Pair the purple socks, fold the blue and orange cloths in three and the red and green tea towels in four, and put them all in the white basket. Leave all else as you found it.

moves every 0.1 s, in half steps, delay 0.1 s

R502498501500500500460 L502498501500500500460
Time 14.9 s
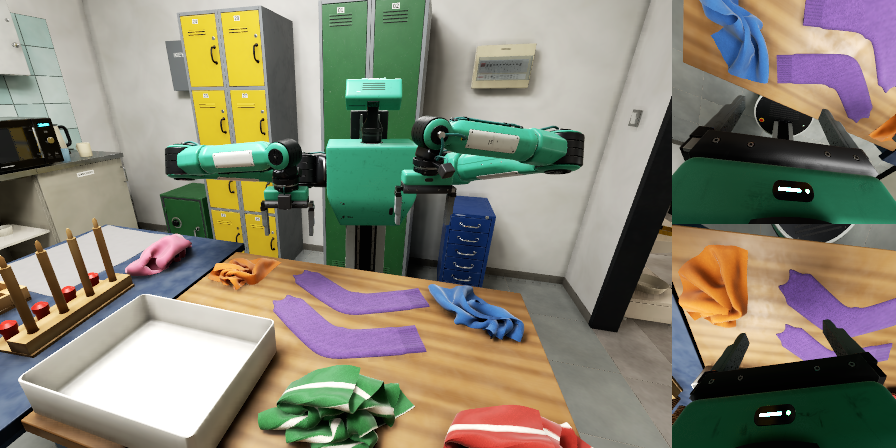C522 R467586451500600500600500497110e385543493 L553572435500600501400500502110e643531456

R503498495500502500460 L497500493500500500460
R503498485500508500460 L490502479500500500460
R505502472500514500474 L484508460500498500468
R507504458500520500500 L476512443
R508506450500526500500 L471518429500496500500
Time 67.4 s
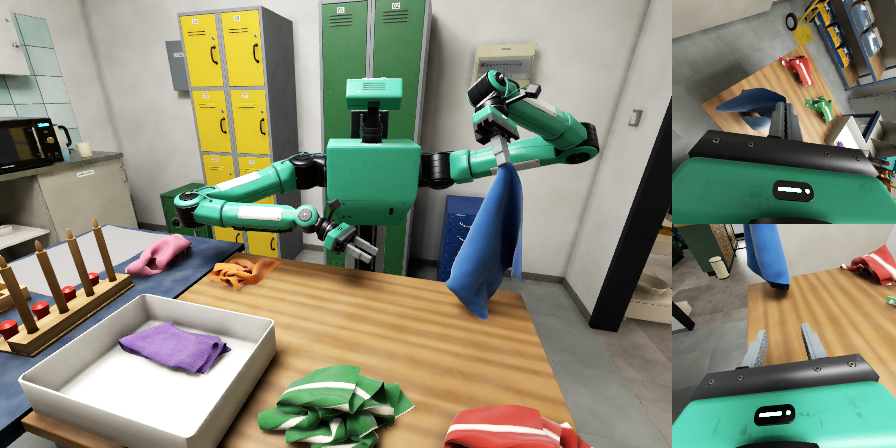C522 R525600445584535458458492409050e389578487 L593534425498571430417460462002e676530489

hold
hold
hold
hold
hold
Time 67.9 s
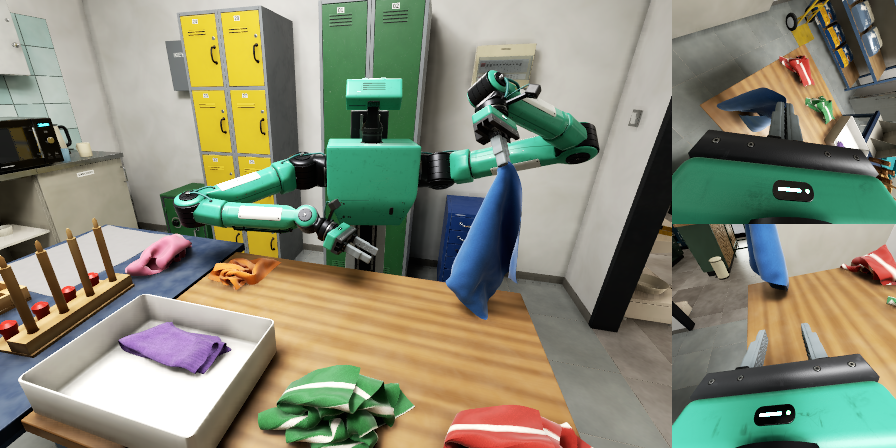C522 R525600445584535458458492409050e389578487 L593534425498571430417460462002e676530489

hold
hold
hold
hold
hold
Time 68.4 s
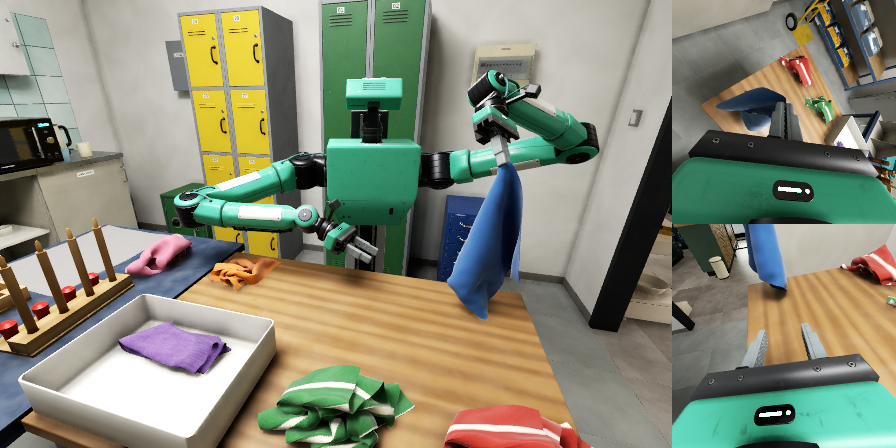C522 R525600445584535458458492409050e389578487 L593534425498571430417460462002e676530489

hold
hold
hold
hold
hold
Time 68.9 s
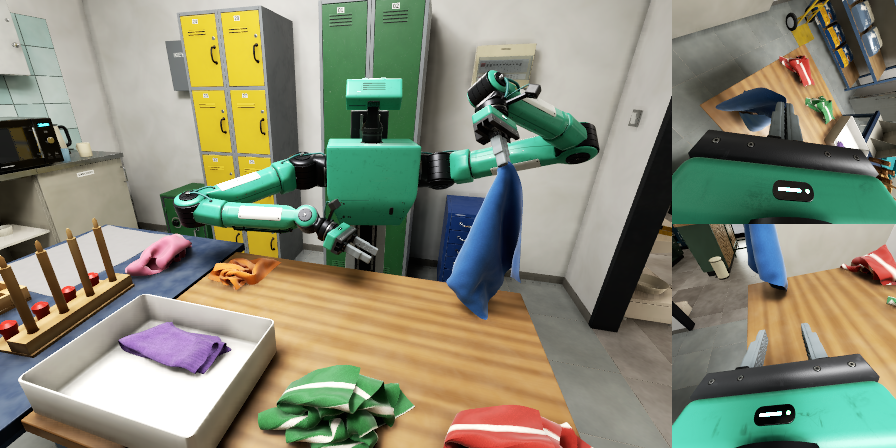C522 R525600445584535458458492409050e389578487 L593534425498571430417460462002e676530489

hold
hold
hold
hold
hold
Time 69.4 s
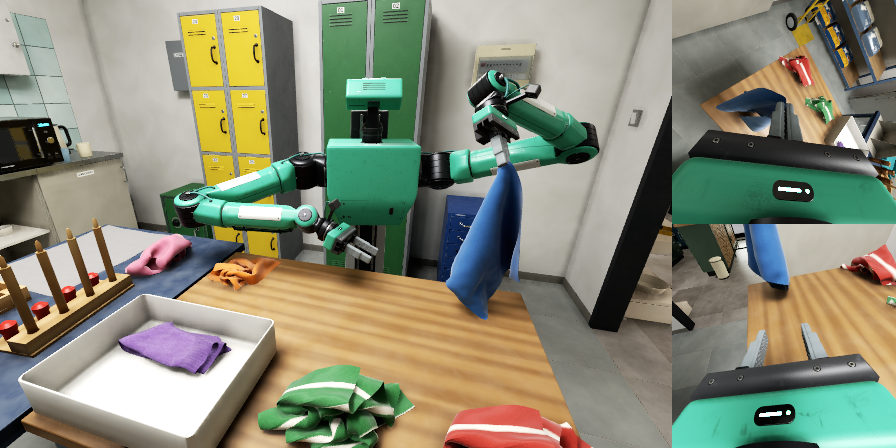C522 R525600445584535458458492409050e389578487 L593534425498571430417460462002e676530489

hold
R499492502e500490500 L501490503e500492500
R499478502e500476500 L501476503e500478500
R498460503e500462500 L501460503e500462500
R499450504e501452498 L498450503e497454498
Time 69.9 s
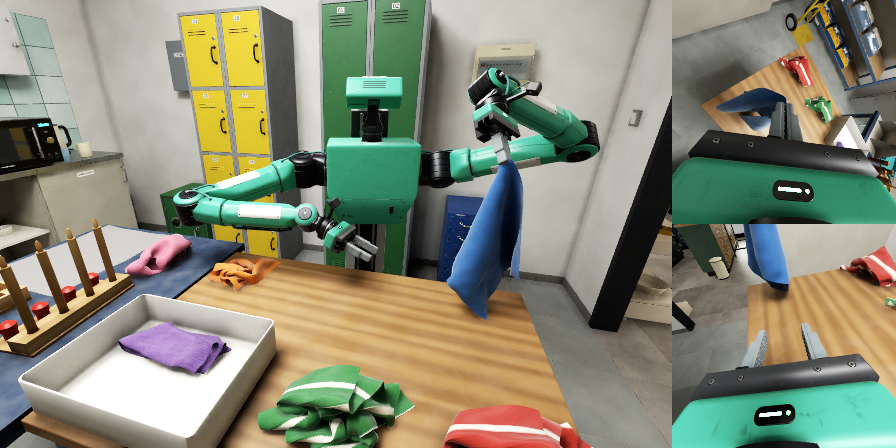C522 R525598445584535458458492409050e389576487 L593532425498571430417460462002e676528489

R501444503e501448496 L498444503e495452497
R500450500e502454497 L499450502e498458496
R500456500e501458498 L501456503e499460497
R501458503e500458500 L501456503e501458498
R501456503e500456500 L501456503e500456500
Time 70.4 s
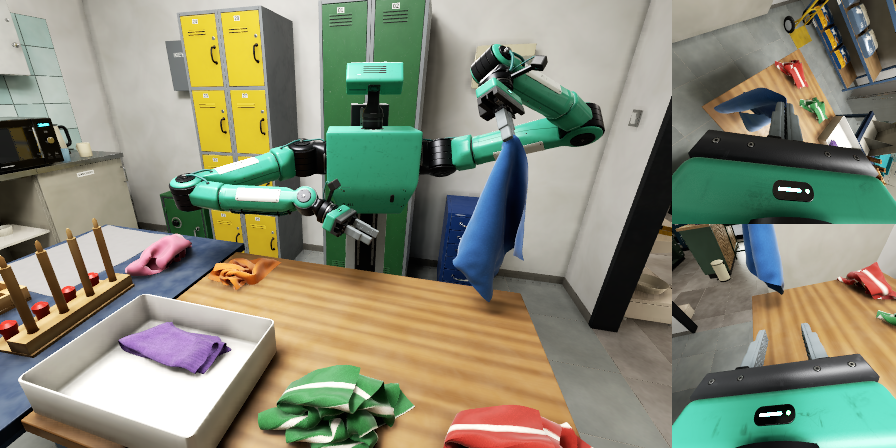C522 R525585445584535458458492409050e388564487 L593519425498571430417460462002e676516489

R501456503e500456500 L499456502e498456499
R499462502e500460500 L499460502e501460498
R499474502e502470501 L501474503e501470498
Re499488502 L501490503
hold
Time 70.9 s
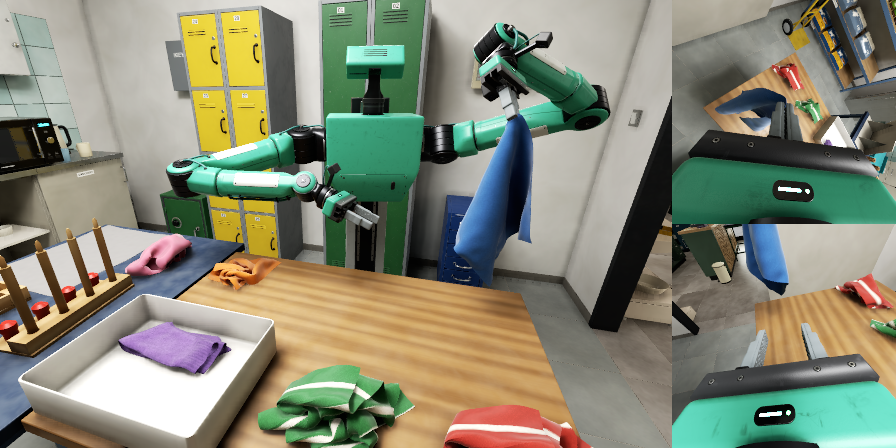C522 R525575445584535458458492409050e389553487 L593509425498571430417460462002e676505489

hold
R501496503
hold
hold
B500496495
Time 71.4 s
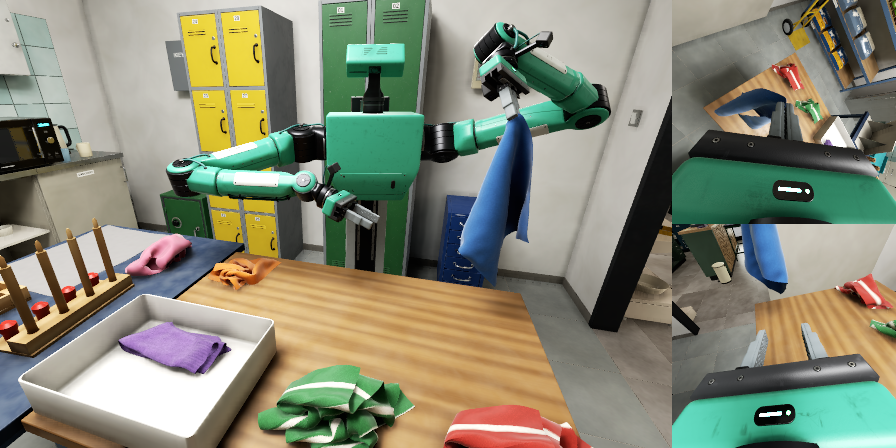C522 R525575445584535458458492409050e389553487 L593509425498571430417460462002e676505489

B501484482
B502468464
B503455450
B503448441
R493498503498500499500 L492496504498498499500 B503447440
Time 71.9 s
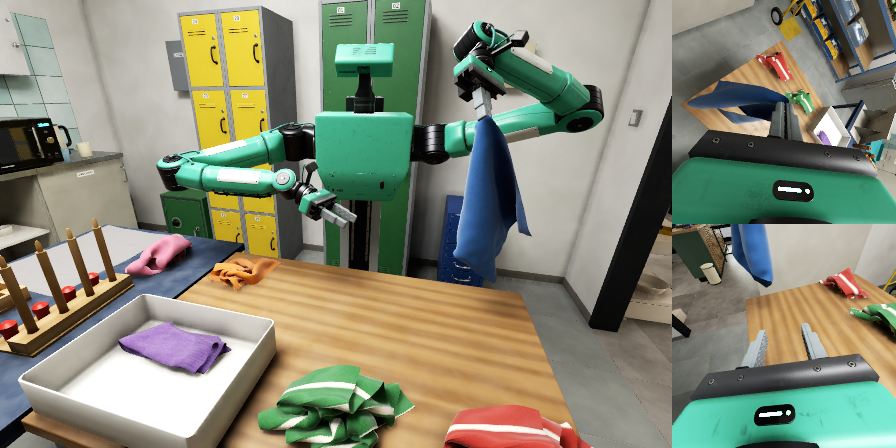C522 R504575446580535451450492414050e370553502 L569509419491571430414459470002e657504475

L508498506 B502453447
B502465461
B501482479
R513498499
hold
